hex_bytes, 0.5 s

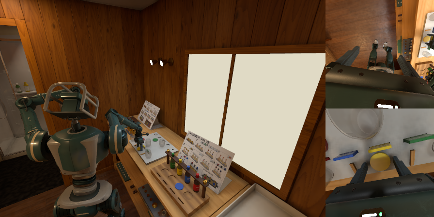R -228 855 1224, 1 100 0, 53 -1 -85, 72. L -669 458 1102, 0 100 0, 99 0 16, 110. Base. Camera 893, 0 34 94, 100 0 0

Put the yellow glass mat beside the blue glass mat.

8027FF8158017FF813B4E800800800800800800000800800800
